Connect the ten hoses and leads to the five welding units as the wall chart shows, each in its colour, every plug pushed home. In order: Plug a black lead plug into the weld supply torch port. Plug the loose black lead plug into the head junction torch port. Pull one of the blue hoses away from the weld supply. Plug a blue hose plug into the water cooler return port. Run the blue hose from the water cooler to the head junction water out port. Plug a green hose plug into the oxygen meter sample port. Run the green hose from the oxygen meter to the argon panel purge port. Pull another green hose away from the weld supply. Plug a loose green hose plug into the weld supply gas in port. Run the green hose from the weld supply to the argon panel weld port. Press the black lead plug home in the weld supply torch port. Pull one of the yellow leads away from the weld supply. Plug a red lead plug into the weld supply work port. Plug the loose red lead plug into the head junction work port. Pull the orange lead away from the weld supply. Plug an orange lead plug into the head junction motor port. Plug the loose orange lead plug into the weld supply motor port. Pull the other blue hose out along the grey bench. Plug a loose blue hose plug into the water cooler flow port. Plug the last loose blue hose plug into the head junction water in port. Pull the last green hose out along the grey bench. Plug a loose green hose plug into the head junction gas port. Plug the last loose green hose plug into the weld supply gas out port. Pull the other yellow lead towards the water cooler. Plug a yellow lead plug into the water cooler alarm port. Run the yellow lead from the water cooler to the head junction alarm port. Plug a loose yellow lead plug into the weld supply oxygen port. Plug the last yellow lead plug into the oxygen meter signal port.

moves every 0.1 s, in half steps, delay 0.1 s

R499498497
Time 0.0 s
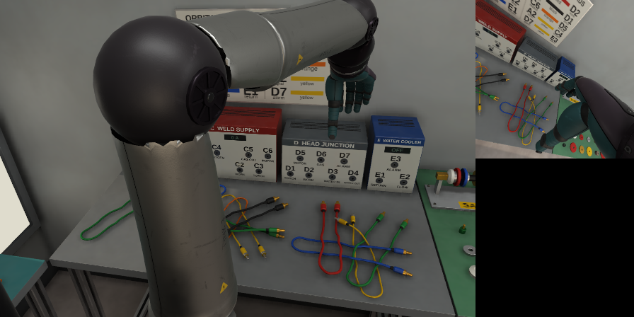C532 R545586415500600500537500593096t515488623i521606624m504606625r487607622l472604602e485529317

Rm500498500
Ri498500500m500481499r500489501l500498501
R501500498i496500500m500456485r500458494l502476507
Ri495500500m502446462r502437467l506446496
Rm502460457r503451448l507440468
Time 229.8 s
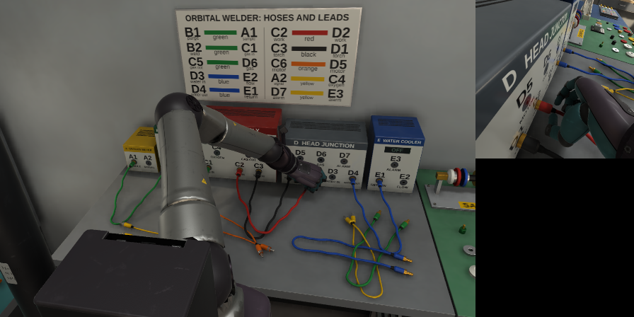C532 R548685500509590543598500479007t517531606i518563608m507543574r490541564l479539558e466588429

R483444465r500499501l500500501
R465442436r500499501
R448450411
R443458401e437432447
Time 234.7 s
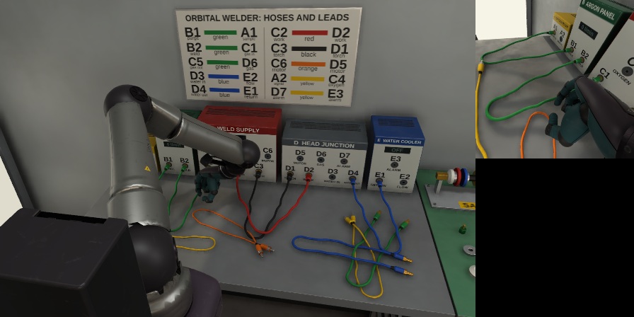C532 R464684482465591479448500585006t517531607i518563608m507543574r490540566l479539560e437586437

R475548486
R481548490
R488544492
R496530495
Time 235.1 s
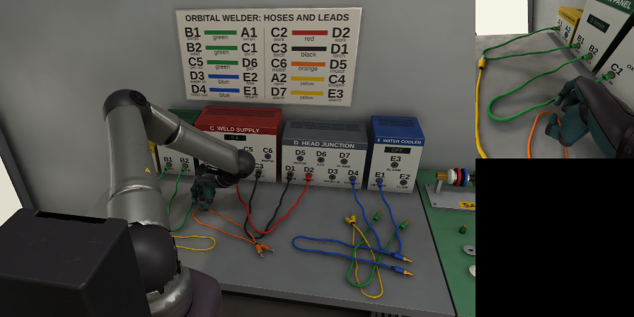C532 R460691481465591479448500585006t517531607i518563608m507543574r490540566l479539560e436589438

hold
hold
hold
Rt500505500i500495500
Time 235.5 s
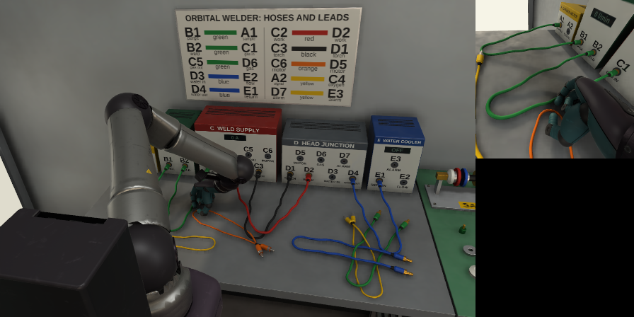C532 R459694481465591480448499585006t517531607i518562608m507543574r490540566l479539560e436591439

hold
hold
Ri500500499
Rt500501500
Rt500501500
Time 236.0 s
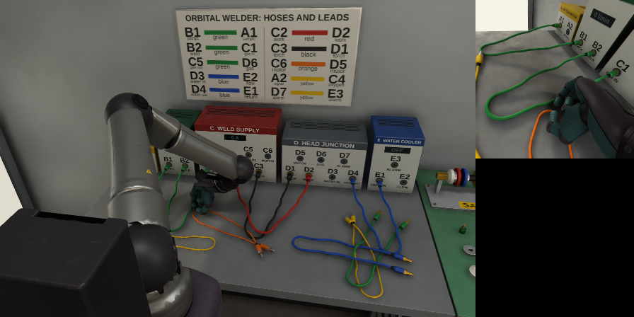C532 R459694481465591480448498585001t517536607i518561608m507543574r490540566l479539560e436591439

Rt500498499i500498500
Rt501500498i501495499m500500498r500500498l500500498
Rt500503500i500496501m499500500r499500500l501500500
Ri500501500r500500501
Rt500502501i500501500m500500501r500500501l500500501
hold
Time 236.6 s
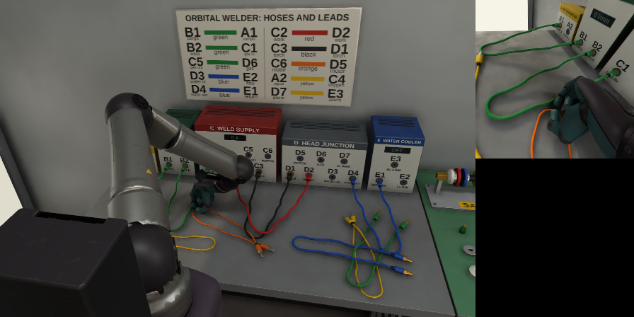C532 R459694481465591480448499585000t518539606i518562608m506543574r490540566l479539559e436591439

hold
Rt500497500
Rt500499499i500497499
Rt500502500i500496500
Rt500502500i500496500
Rt500501501i500501500
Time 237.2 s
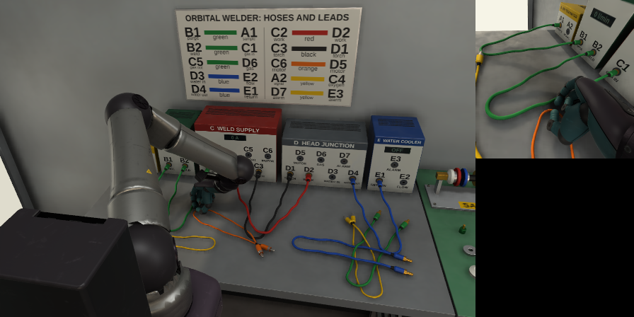C532 R459694481465591480448499585000t518539605i518561608m506543574r490540566l478539560e436591439

Rt500502501i500501500
hold
Rt500502500
Rt500502500
hold
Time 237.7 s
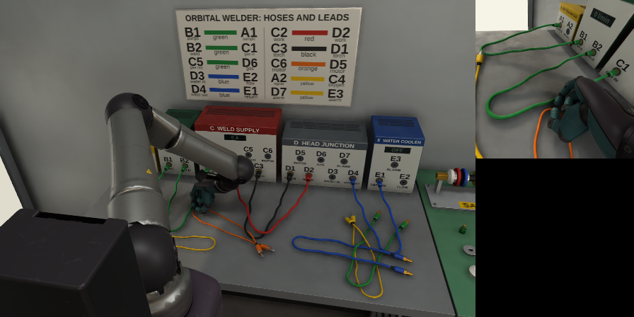C532 R459694481465591480448499585000t518542606i518562608m506543574r490540566l478539560e437591439

Rt500502500
Rt500502500
Rt500502500
Rt499502500
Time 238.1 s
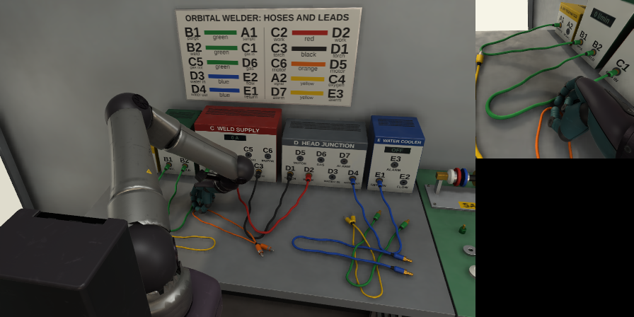C532 R459694481465591480448499585000t518543606i518562608m506543574r490540566l478539560e437591439

Rt499503500
Rt500499500i500499500
Rt500501498i500496498m500500499r500500499l501500499
Rt500502500i500496500m500501500r500501500l501500500
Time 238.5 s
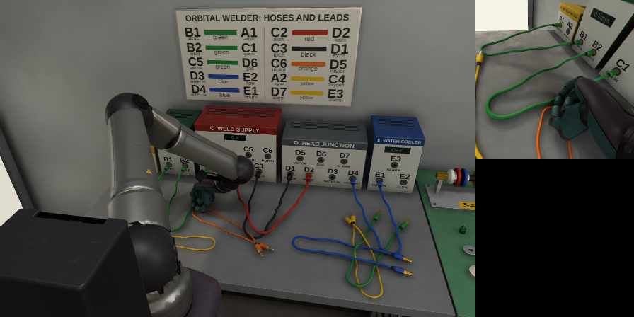C532 R459694481465591480448499585000t518546606i518562608m506543574r490540566l478539560e437591439

R501498496t500502501r500500501
R502488494t500499500i500499500r500500501
R502470494t501503497i501494497m500500498r500500497l500500498
R502454494t501507496i502491496m500500497r500500497e489472488
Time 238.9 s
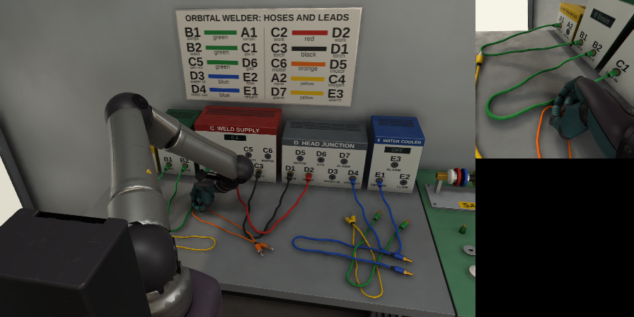C532 R459693481465591480448499585000t518546606i518561608m506544574r490540566l479539560e436590438

R501444498i501493497m500500497r500500497l501500497e487470487
R501446498m500500497r500500497l501500497
R501462498i501494497m500500497r500500497
R502478497m500500497r500500497l500500498
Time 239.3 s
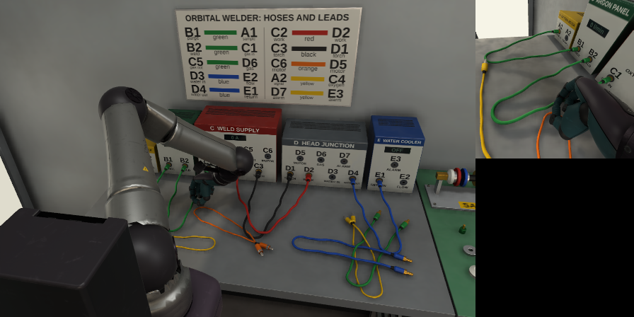C532 R459686480465591479448499585000t518548605i518558607m507544570r490540562l479539556e434586436

Rm500500497r500500497l500500498
Rt501502498i501495498m500500497l500500498
Rt500497500i500499500m500500497r500501497l500501498
R501498498i500500499r499501499l500501499
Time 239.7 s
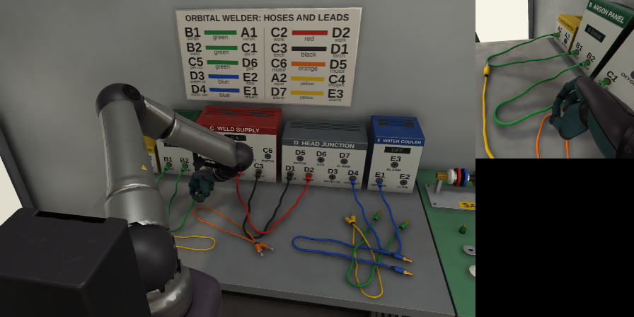C532 R459683480465591479448500585000t518548605i519558607m507544566r491540559l479539553e434584436

R501498498500502500500i500500499m500501500r499501500l500501500
R504500501500512500500t500496500i500501500m500500503r500500502l500500501
R507502500500524500500t500491501i500503501m500500506r500500505l500499503
R512504503500544500500t500488501i499504501m500499508r500499505l500499506
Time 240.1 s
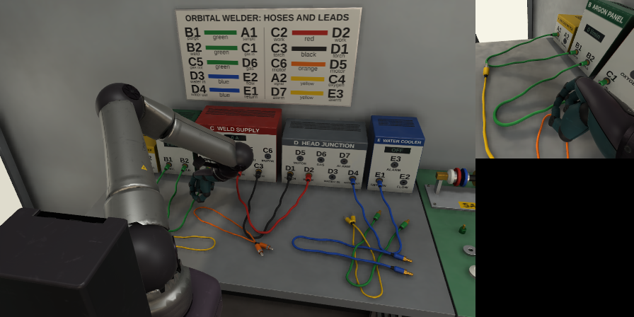C532 R459683480465591480449500586000t518544605i518558607m507544566r490541558l478540553e434584435

R518506502500560500500t500490501
R521506504500572500500m500500504r500500502e474478481
R521506504500578500500r500500502l501500502e467480478
R521506504500580500500r500500502e459482475
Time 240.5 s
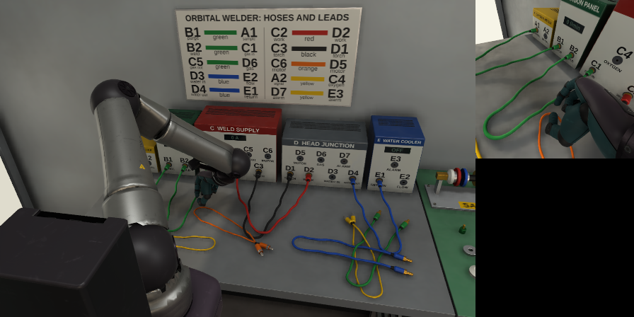C532 R461684482460591490476500597006t518532606i518562608m507543573r490540564l478539559e432581433

R519506503500576500500r500500502
R518506502500564500500
R514504500500548500500
R508502498500530500500
